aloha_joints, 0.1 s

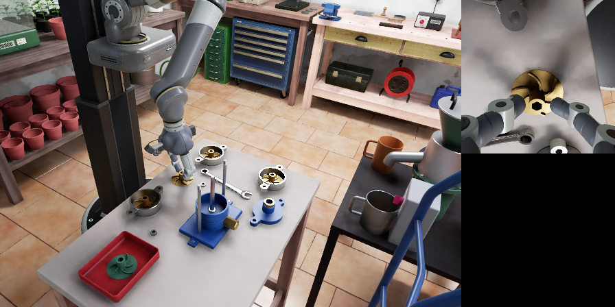R joints -5 61 -46 122 70 53 92, 414 -233 34, 5 9 -99, -88 48 0, 29, tips 0 -28 175, 30 124 157, 0 25 178, -30 125 157. Torso joints 880. Camera 889 -948 713, -32 75 -58, 90 42 5
[-0.079, 1.067, -0.805, 2.123, 1.222, 0.924, 1.600, 0.19, 0.000, -0.028, 0.175, 0.030, 0.124, 0.157, 0.000, 0.025, 0.178, -0.030, 0.125, 0.157, 0.880]

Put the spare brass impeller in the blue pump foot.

[-0.075, 1.074, -0.800, 2.120, 1.230, 0.921, 1.595, 0.15, 0.000, -0.025, 0.175, 0.030, 0.125, 0.157, 0.000, 0.021, 0.178, -0.030, 0.125, 0.157, 0.880]
